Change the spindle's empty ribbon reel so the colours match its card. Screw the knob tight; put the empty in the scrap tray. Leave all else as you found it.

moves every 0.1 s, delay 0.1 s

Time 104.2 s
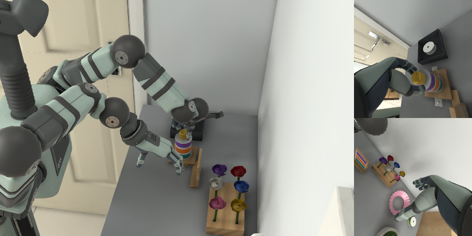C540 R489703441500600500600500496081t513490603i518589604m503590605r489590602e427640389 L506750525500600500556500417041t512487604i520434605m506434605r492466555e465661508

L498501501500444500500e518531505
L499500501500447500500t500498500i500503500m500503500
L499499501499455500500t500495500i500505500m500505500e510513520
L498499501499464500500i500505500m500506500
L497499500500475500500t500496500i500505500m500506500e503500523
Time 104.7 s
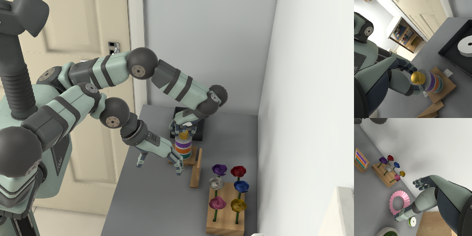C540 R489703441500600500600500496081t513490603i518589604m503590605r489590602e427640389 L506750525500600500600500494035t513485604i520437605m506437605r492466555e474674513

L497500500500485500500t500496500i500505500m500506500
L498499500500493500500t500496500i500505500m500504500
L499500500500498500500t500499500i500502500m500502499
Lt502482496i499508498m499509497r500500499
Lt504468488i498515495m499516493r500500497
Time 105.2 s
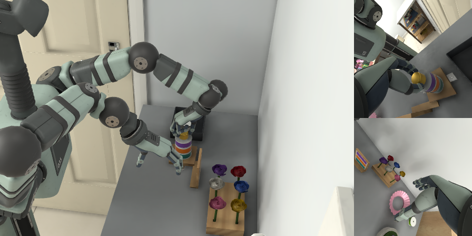C540 R489703442500600500600500496081t513490603i518589604m503590605r489590602e427640389 L506750525500600500599500513027t512481604i520442606m506441606r492466555e474674521

L499500500500507500500t505464484i497518493m499519491
L499500500500527500500t504466486i497519494m499519492
L498499500500546499500t504470488i498517495m499517493r500500498
L498499499500555500500t503474490i499516495m500515494r500500498
L499498499499557500500t501479493i499512497m501512496r500500498
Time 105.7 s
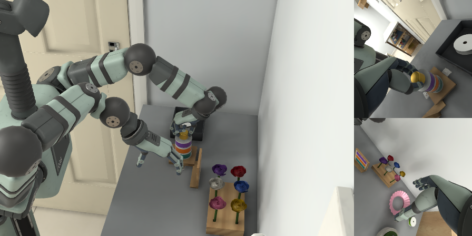C540 R489703442500600500600500496081t513490603i518589604m503590605r489590602e427640389 L506750525500600500595500469023t514479604i520442605m503443605r492466552e472671514

L499498500500557500500t499485496i499509498m501509497r500500498
L500498500500557500500t498490498i499507499m501507498r500500498
L500499499500557500500t498493498i499506498m501506498r500500498
L500499498500557500500t498495499i499505499m501505499r500499498e477473499
L499498498500557500500t499496499i499504499m500504499r500499499
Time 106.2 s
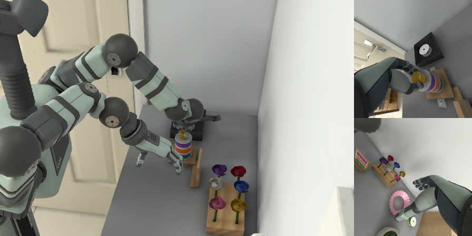C540 R489703442500600500600500496081t513490603i518589604m503590605r489590602e427640389 L506750525500600500513500401026t512480604i520441606m505441606r492465548e459655504

L499498498499557500500t500494499i499506499m500506498r500499501
L499498498499557500500t500489498i499509498m500509497r500500501
L499498498499557499500t501484496i498511497m500511496
L499498498499557499500t501485496r500499499
L498498499499555499500t501487497i498510498
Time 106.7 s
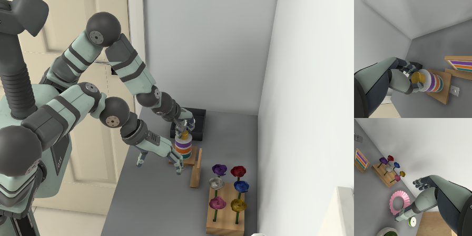C540 R489703442500600500600500496081t513490603i518589604m503590605r489590602e427640389 L505750525499600500429500430025t512479604i520441606m505441606r492465549e450645509

L498498499500552500500t501488497i499509498m500510496
L498498499500549500500t501489497r500500499
L498499500499547500500t501490498i499508498m500509497
L498499500499547500500m500508497
L498499500499549500500m500509497
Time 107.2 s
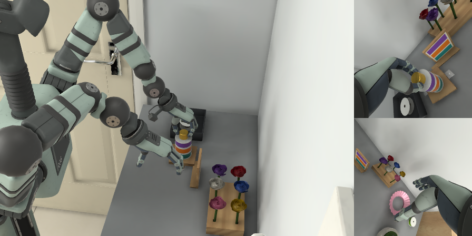C540 R489703442500600500600500496081t513490603i518589604m503590605r489590602e427640389 L505750525500600500401500512025t512480604i520442606m505441606r492464547e446642538

L498499500500552501500
L498499501500556501500
L498499501499557501500
L498499501499557500500
L498499501500557500500
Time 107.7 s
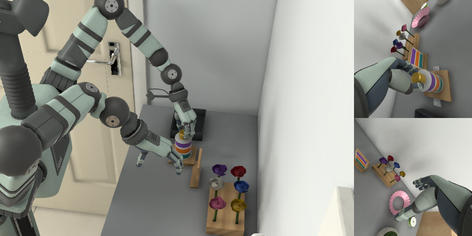C540 R489703442500600500600500496081t513490603i518589604m503590605r489590602e427640389 L505750525500600500454500589025t512480605i520442606m505442606r492464547e447651558

L499499501500556500500t501490498i500506499m500507498
L499499501500557501500t501491498
L499499501500557500500t500493498i500505499m500506498
L499499501500557500500
L499499501500557500500i499506498
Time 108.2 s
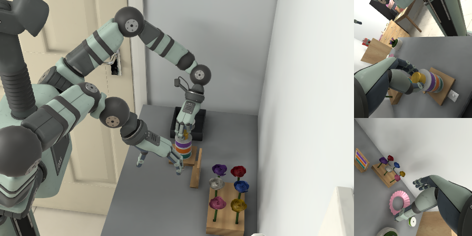C540 R489703442500600500600500496081t513490603i518589604m503590605r489590602e427640389 L505750526501600500561500580026t513480604i520442606m505442606r492464547e465664548

L499499501500556500500t500490498i499507498m500508497
L499500501500556500500t500494499i499504499m500505498
L499500501500557500500t500499500i500500501m500501500
L499499501500548500500t500501500i500499500m500499500
L499499500501528500500i500499500m500499500
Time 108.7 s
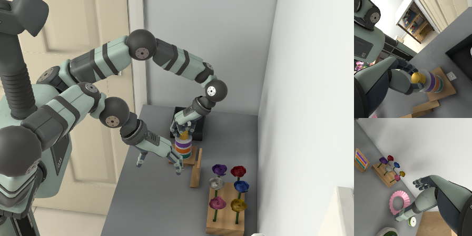C540 R489703442500600500600500496081t513490603i518589604m503590605r489590602e427640389 L506750526500600499600500494028t513481604i520441606m505441606r492464547e473670526

L499500501500507499500t500501500i500499500m500499500
L499500501500488499500t500501500i500499500m500499500
L499500502500471500500t500505500i500495500m500495500
L498500501500456500500t500507500i500493499m500491499r500501504
L498500501500447500500t500505500i500495499m500494499r500502505
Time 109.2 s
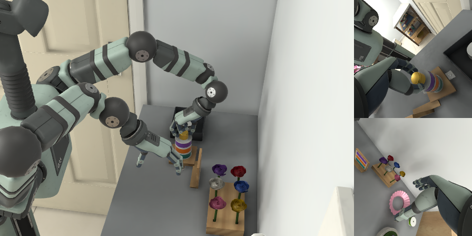C540 R489703442500600500600500496081t513490603i518589604m503590605r489590602e427640389 L506750526500600500598500522037t513485604i520436606m505436606r492464548e472669534

L498499500500444500500t500502500m500498499r500502506
L498498500500444501500r500501504
L498498499500445500500r500500503e476483535
L498499499500445500500r500500502
L498499499501444500500
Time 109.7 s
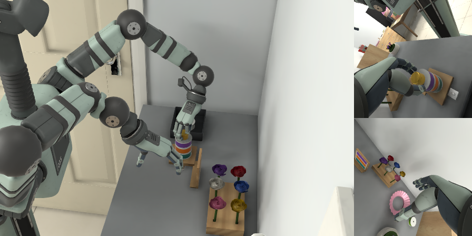C540 R489703442500600500600500496081t513490603i518589604m503590605r489590602e427640389 L505750526500600500534500594041t512488604i520434605m505434605r492466554e460661553

L499499499501444500500r500500501
L499499499500445500500
L499499499500445499500
L499499499501445499500
L499499499501444499500
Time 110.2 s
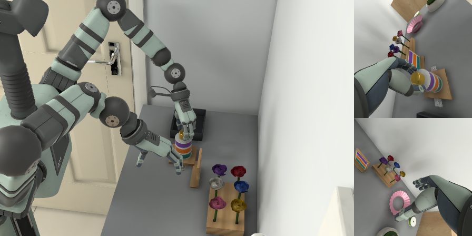C540 R489703442500600500600500496081t513490603i518589604m503590605r489590602e427640389 L505750526499600500439500579041t512487604i520434605m505434605r492466555e446651558

L500498498500444499500
L500498498500445499500e500483465
L500499498500447499500e506489466
L501499498500449499500e512496465
L501498499500451500500
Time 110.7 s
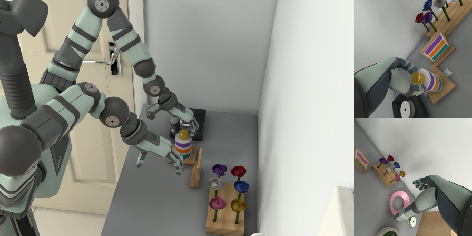C540 R489703442500600500600500496081t513490603i518589604m503590605r489590602e427640389 L505750525499600500400499495041t512487604i520434605m505434605r492466555e446644543

L501498499500450500500e515500439
L500499499500447500500
L500499499500445499500
L500499500500444499500
L500500501500443499500
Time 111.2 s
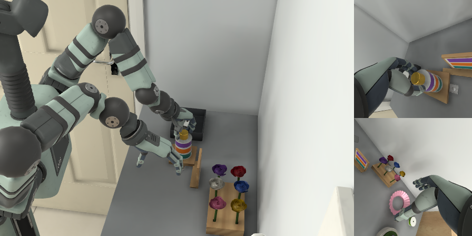C540 R489703441500600500600500496081t513490603i518589604m503590605r489590602e427640389 L506750525500600500445500417041t512487604i520434605m505434605r492466555e454647516

L500501501500443500500
L499500502500444500500
L499500502500443500500
L498500502500444500500
L498501501500444501500
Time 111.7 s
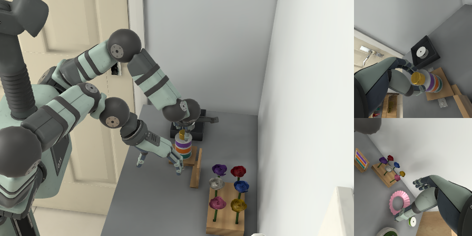C540 R489703441500600500600500496081t513490603i518589604m503590605r489590602e427640389 L506750525501600500542500409041t512487604i520434605m505434605r492466555e465661509

L498501501500444501500
L499500500500444500500e517531500
L499500500500445499500t500499500i500501500m500501500e514522510
L498499501500453500500t500495500i500505500m500505500
L497500502499460500500e509510524
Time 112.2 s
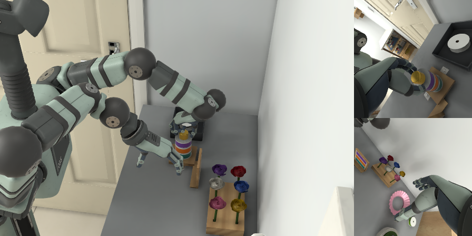C540 R489703441500600500600500496081t513490603i518589604m503590605r489590602e427640389 L506750525500600500597500476040t512487604i520434605m505434605r492466555e472673510

L498499501500472500500t500495500i500505500m500505500e504502524
L498499501500482500500t500496500i500504500m500505500
L498499500500491500500t500496500i500504500m500505500
Lt500496500i500504500m500499500
Lt501487497i499505499m500506498r500500499
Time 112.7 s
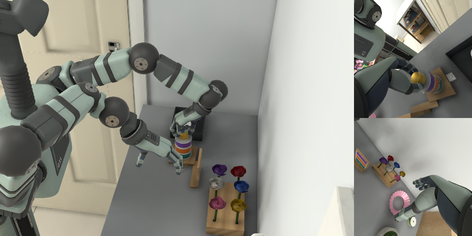C540 R489703442500600500600500496081t513490603i518589604m503590605r489590602e427640389 L506750525500600500599500513028t513481605i521441605m505440606r492466555e475675521

Lt503472490i498513496m500514494r500500497
L499500499500502500500t503469487i498515495m499516493
L498500499500520500500t502475491i498513496m499513495
L498499499499542500500t502475491i498514496m500515495r500500498
L498499499500555500500r500500498
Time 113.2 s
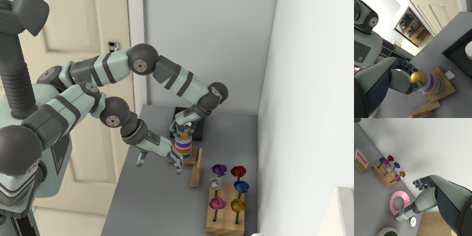C540 R489703442500600500600500496081t513490603i518589604m503590605r489590602e427640389 L506750525500600500599500484024t513478604i520442605m504441605r492466552e473672514

L499499498500557499500t502474490r500500498
L499499499500557500500t501475491m499513496r500500498
L499499499499557500500t500478493i498512497m499512496r500500498e476473480
L499499499499557500500t500482495i498510498m499510497r500500498
L499499499500557499500t500485495i498508498m500509497r500499498e476473497
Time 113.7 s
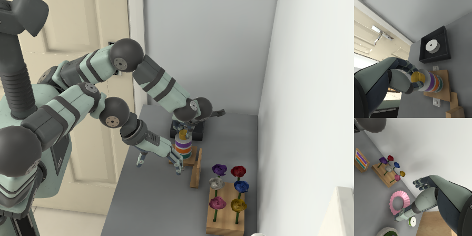C540 R489703442500600500600500496081t513490603i518589604m503590605r489590602e427640389 L506750525499600500539500408024t513478604i521442605m505441605r492466549e462659503

L499499499500557499500t500487496m500508497e480474509
L499498499500557500500t499489497i499507499m501507498e483475518
L499498499500557500500t499487496i499509498m501509497r500499499
L499498498499557500500t500480494i498512497m500512496
L498498499499556500500
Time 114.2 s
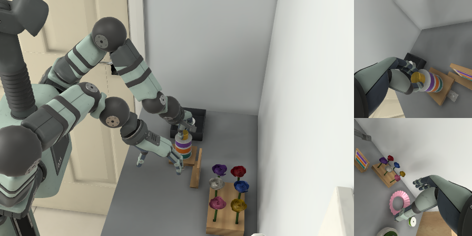C540 R489703442500600500600500496081t513490603i518589604m503590605r489590602e427640389 L506750525499600501450500414025t512479604i521441605m505441606r492465547e453648508

L498498499499556499500
L498498500500553499500
L498498500500549500500
L498498500500548500500t502482495i499511497
L499498501499548500500t502483495i499510497m501511496
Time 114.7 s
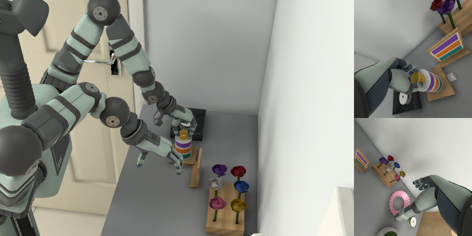C540 R489703442500600500600500496081t513490603i518589604m503590605r489590602e427640389 L505750525500600501400500499024t512478604i520442605m504441606r492464547e446642539

L499499501499548500500t502484495
L499499500500552500500i499509498
L498499500500555500500t501484496m500510497
L498499500500557500500t501483495
L499499500500557500500
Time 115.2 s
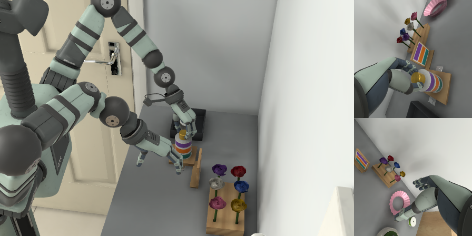C540 R489703442500600500600500496081t513490603i518589604m503590605r489590602e427640389 L505750525500600500440500580025t512479604i521442605m505441605r492464547e446652560

L499499500500557500500
L499499500500557500500
L499499500500557500500t500485496i498508498m500509497
L499499500500557500500
L499499500500557500500t500486496i498507498
